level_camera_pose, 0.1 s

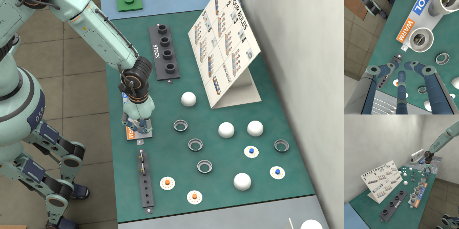R -129 1149 857, -5 100 -1, 98 5 17, 14, tips 0 -15 147, 13 8 146, -13 8 146. Base. Camera 1265, -2 78 62, 100 2 0
R468787464495600499598505517014t500500500i500500500m500500500 B500500500

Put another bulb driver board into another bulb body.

R469791451497600499599503516015
